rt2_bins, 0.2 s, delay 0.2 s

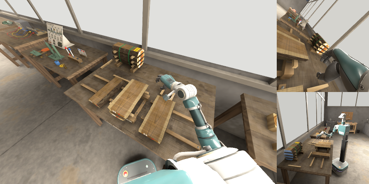R 539 -293 175, 53 3 -85, 82 22 52, 40, tips 15 19 125, 23 73 125, 6 74 125, -10 41 66, -21 39 60. Base. Head -15 50. Camera 126 -24 649, 62 -16 -77, -26 -97 0

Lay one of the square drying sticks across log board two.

0 137 112 108 114 146 146 165 128 130 129 128 128 128 128 127 128 128 128 128 129 128 128 128 128 128 128 128
